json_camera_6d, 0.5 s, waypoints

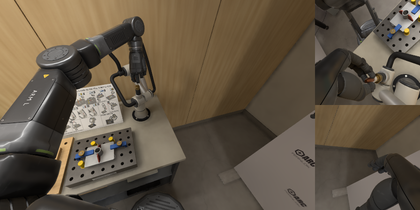R 486 73 320, 0 72 70, 37 -65 67, 96, tips 15 -12 123, 21 106 124, 4 106 125, -13 107 122, -28 104 102. L -111 -139 596, -4 44 90, -11 -90 43, 5, tips 16 -38 124, 25 -57 125, 6 -57 125, -10 -43 56, -22 -42 51. Base. Head 12 44. Camera 710, 0 -72 -70
{"right": {"position": [0.486, 0.073, 0.320], "rotation": [-0.928, -0.259, 0.267, 0.372, -0.645, 0.667], "gripper": 0.096, "thumb": [0.015, -0.012, 0.123], "index": [0.021, 0.106, 0.124], "middle": [0.004, 0.106, 0.125], "ring": [-0.013, 0.107, 0.122], "little": [-0.028, 0.104, 0.102]}, "left": {"position": [-0.111, -0.139, 0.596], "rotation": [-0.993, 0.083, -0.089, -0.114, -0.895, 0.431], "gripper": 0.005, "thumb": [0.016, -0.038, 0.124], "index": [0.025, -0.057, 0.125], "middle": [0.006, -0.057, 0.125], "ring": [-0.010, -0.043, 0.056], "little": [-0.022, -0.042, 0.051]}, "base": [0.000, 0.000, 0.000], "head": [0.209, 0.767]}

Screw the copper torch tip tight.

{"right": {"position": [0.486, 0.073, 0.320], "rotation": [-0.928, -0.259, 0.268, 0.372, -0.646, 0.666], "gripper": 0.096, "thumb": [0.015, -0.012, 0.123], "index": [0.021, 0.106, 0.124], "middle": [0.004, 0.106, 0.125], "ring": [-0.013, 0.107, 0.122], "little": [-0.028, 0.104, 0.102]}, "left": {"position": [-0.111, -0.140, 0.593], "rotation": [-0.551, 0.496, -0.671, -0.774, -0.605, 0.188], "gripper": 0.015, "thumb": [0.015, -0.032, 0.124], "index": [0.025, -0.063, 0.125], "middle": [0.006, -0.062, 0.125], "ring": [-0.010, -0.041, 0.056], "little": [-0.021, -0.042, 0.051]}, "base": [0.000, 0.000, 0.000], "head": [0.209, 0.767]}
